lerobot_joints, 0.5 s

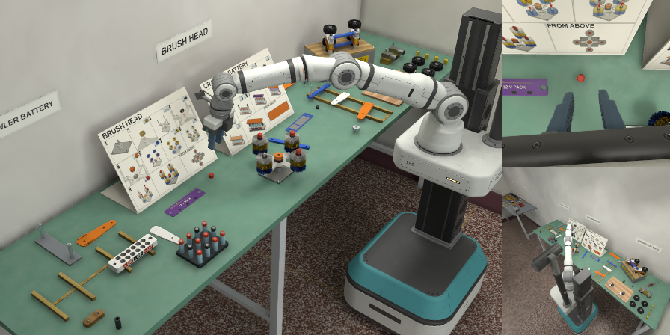R joints 41 63 37 -8 73 44, 622 -535 137, 2 -19 -98, -99 -12 1, 32. Torso joints 416. Base. Camera 1864 625 1239, -63 -51 -58, -63 78 0
{"j1.pos": 41.4, "j2.pos": 62.8, "j3.pos": 36.7, "j4.pos": -8.0, "j5.pos": 72.5, "j6.pos": 43.6, "grip.pos": 29, "t1.pos": 416.2, "forward.pos": 0.0, "left.pos": 0.0, "turn_left.pos": 0.0}

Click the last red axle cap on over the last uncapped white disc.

{"j1.pos": 41.2, "j2.pos": 71.1, "j3.pos": 32.1, "j4.pos": -8.3, "j5.pos": 68.4, "j6.pos": 43.9, "grip.pos": 29, "t1.pos": 416.2, "forward.pos": 0.1, "left.pos": 0.0, "turn_left.pos": 0.0}
